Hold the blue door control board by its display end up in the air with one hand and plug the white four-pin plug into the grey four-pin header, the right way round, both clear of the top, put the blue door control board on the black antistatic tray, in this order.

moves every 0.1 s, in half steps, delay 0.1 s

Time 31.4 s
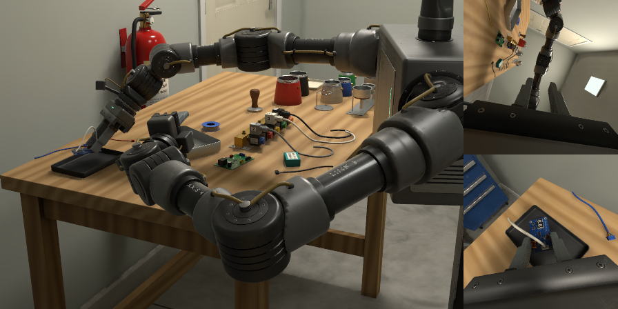C520 R409645663437571469457501590039e515585684 L477601579527494596483401498032e506606462

R500506498
R500514498
R500522498
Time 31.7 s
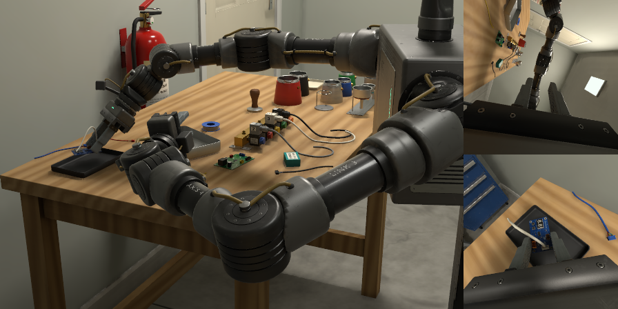C520 R409645663437571469457501590039e515585684 L477601579527494596483401498032e506606462

R500528498
R500526498
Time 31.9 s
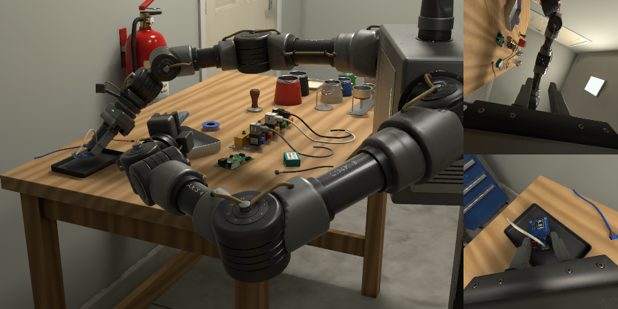C520 R408647663437571469457502590039e515587684 L477601579527494596483401498032e506606462

R500520500
R500512502
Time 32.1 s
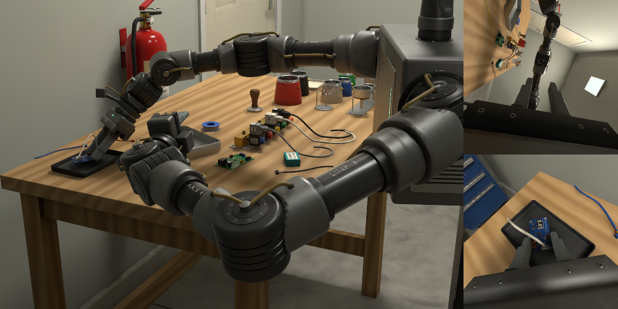C520 R408650663437571469457502590039e514589683 L477601579527494596483401498032e506606462

R500508500
hold
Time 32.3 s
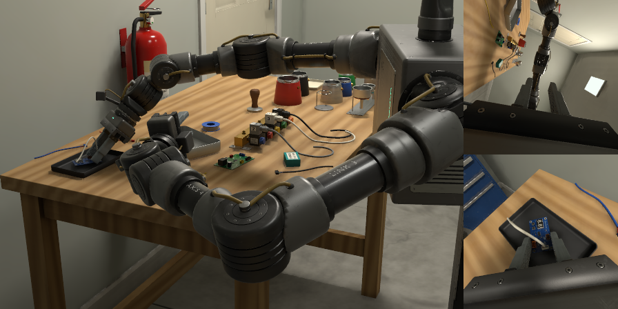C520 R408652663437571469457501590039e514589683 L477601579527494596483401498032e506606462

hold
hold
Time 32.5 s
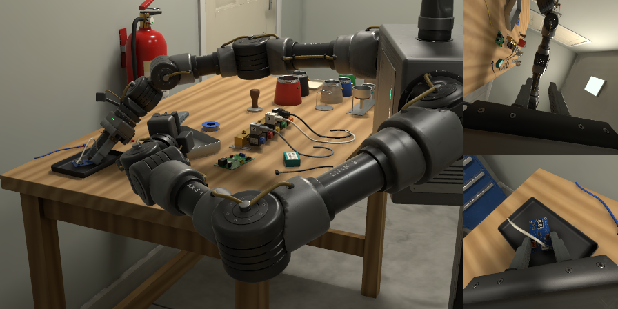C520 R408652663437571469457501590039e514590682 L477601579527494596483401498032e506606462

R500498502500500500517
hold
hold
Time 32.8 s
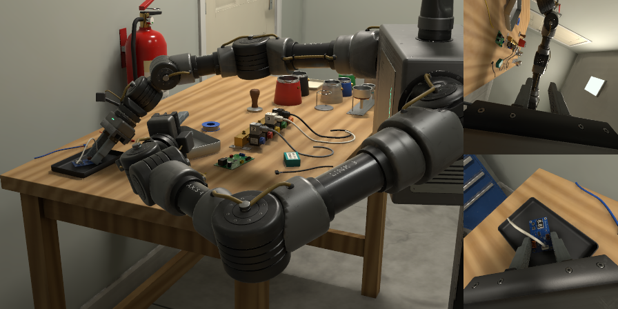C520 R408652663437571469457501590039e514590682 L477601579527494596483401498032e506606462

hold
hold
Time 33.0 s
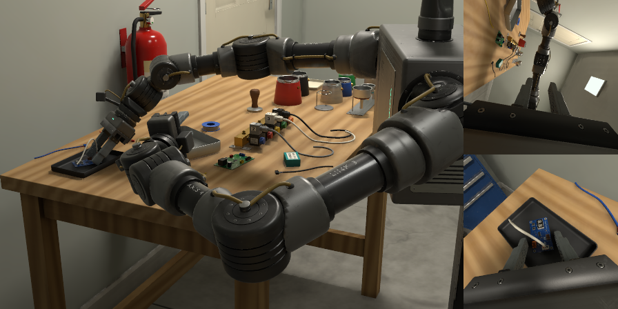C520 R408652663437571469457501590056e514590682 L477601579527494596483401498032e506606462

hold
R504496499 L500498500500500500540
R509490502 L500498500500500500540
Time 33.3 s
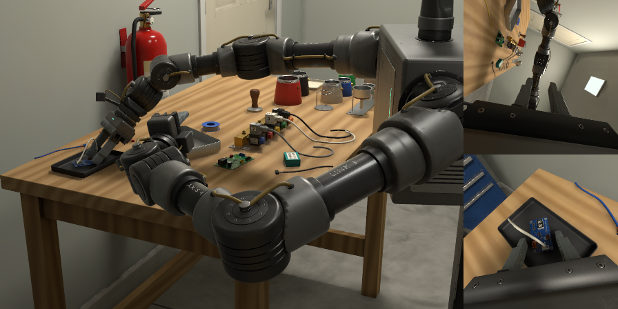C520 R408652663437571469457501590056e514590683 L477601579527494596483401498032e506606462

R514478507 L500500500500500500540
R521464512 L502500500500500500540
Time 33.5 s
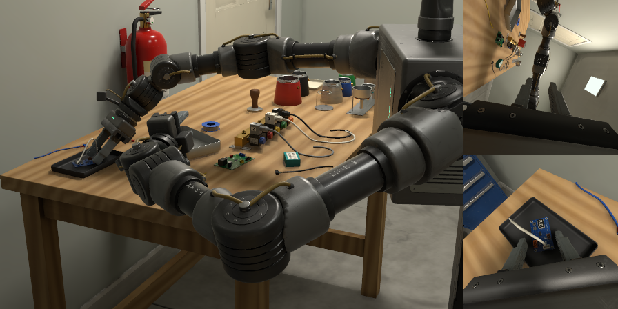C520 R409651663437571469457501590056e515589684 L476601579526494596483401498039e506605462

R529454514498500500540 L502500500500500500540
R539446519500500500540 L502498500500500500540
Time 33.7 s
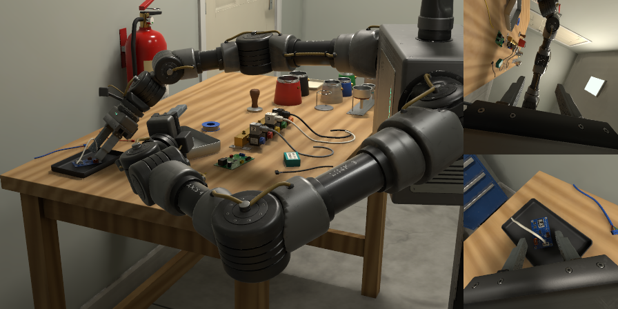C520 R411648664437571469457501590056e517587688 L476601579527494596483401498068e506606462

R543436522500500500540 L500500500500500500528
R549430523500498500540
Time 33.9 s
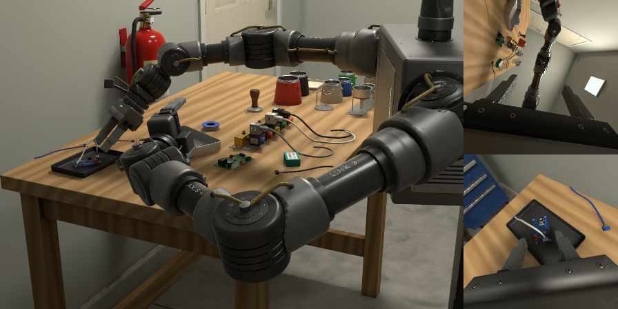C520 R415643666437571469458501591061e521584693 L477601578527494596483401498097e506606462

R550430525500498498534
R548434523
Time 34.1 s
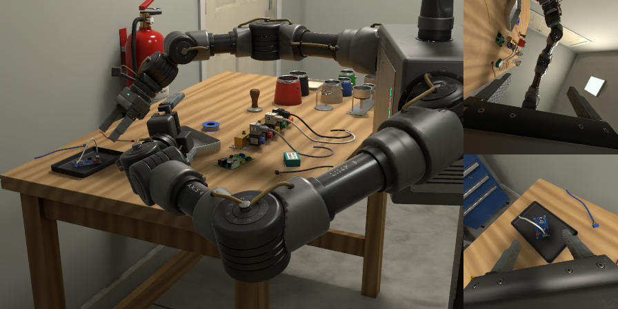C520 R421634669437571469457501590097e528579702 L476601578527494596483401498110e506606462

R540446518
R529462512500500500500
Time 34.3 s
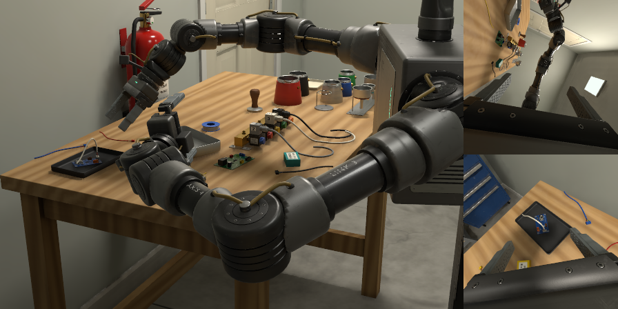C520 R425628671437571469457501590110e530577704 L476601578527494596483401498110e506606462

R516478509
hold
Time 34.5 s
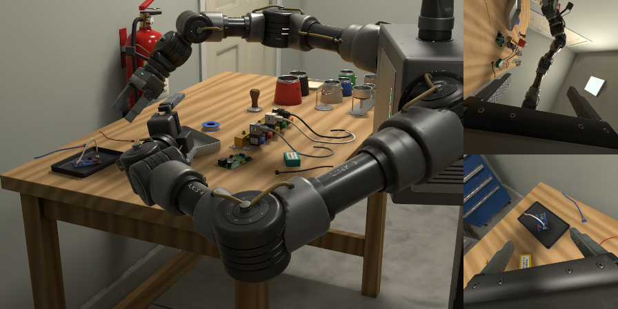C520 R428624672437571469457501590110e533575707 L477601578527494596483401498110e506606462

R502498500
hold
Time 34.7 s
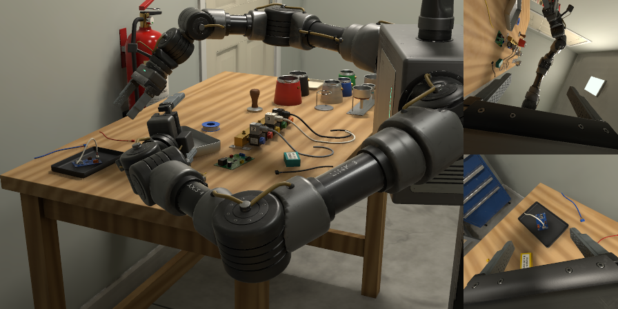C520 R429623673437571469457501590110e533574708 L477601579527494596483401498110e506606462

hold
R500500500
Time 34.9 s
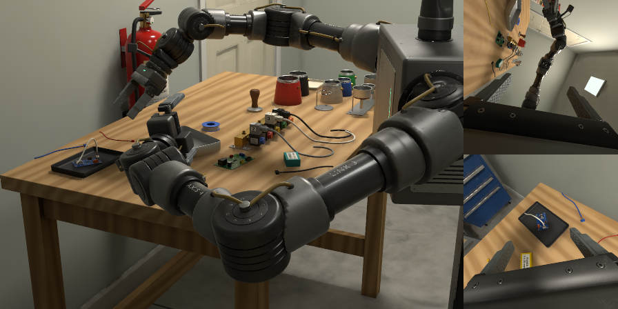C520 R429623673437571469457501590110e533574708 L476601578527494596483402498110e506606462

hold
hold
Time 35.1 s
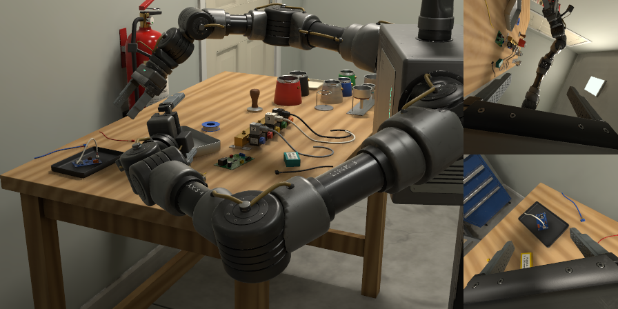C520 R429623673437571469457501590110e533574707 L477601579527494596483401498110e506606462

hold
hold
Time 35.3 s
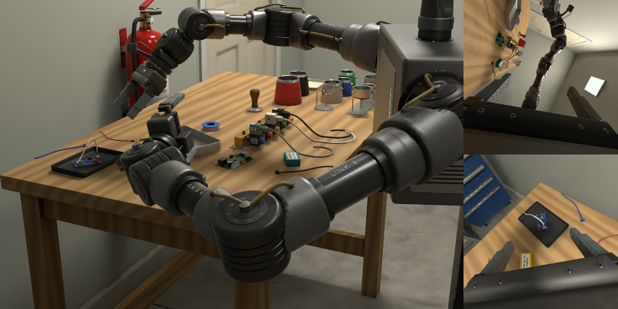C520 R429623673437571469457501590110e533574707 L476601579527494596483401498110e506606462

hold
hold
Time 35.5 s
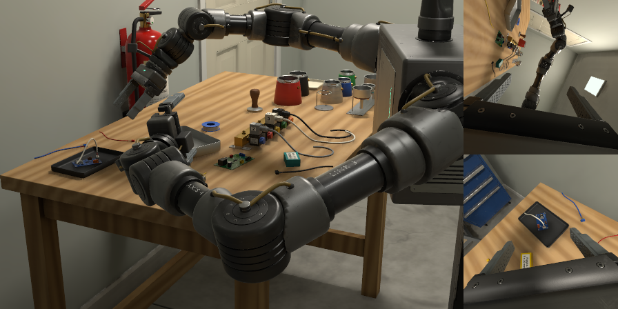C520 R429623673437571469457501590110e533574707 L476601578527494596483401498110e506606462

done
